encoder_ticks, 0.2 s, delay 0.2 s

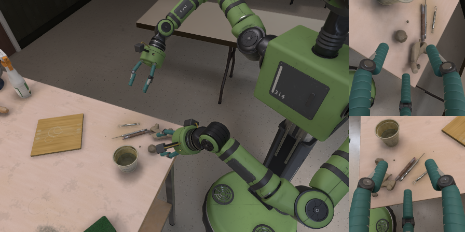R joints 45 120 -63 124 -30 19 -83, 420 -407 1145, 75 34 -56, 59 -73 35, 60. L joints 62 6 -66 95 -120 65 93, 471 -192 1073, 20 -69 -69, 18 -67 72, 60. Torso joints 816. Camera 751 226 1763, -41 -53 -74, -78 62 -2
2562,3416,1330,3455,1707,2270,1103,60,2757,2117,1303,3127,681,2788,3106,60,816

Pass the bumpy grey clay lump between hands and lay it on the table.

done
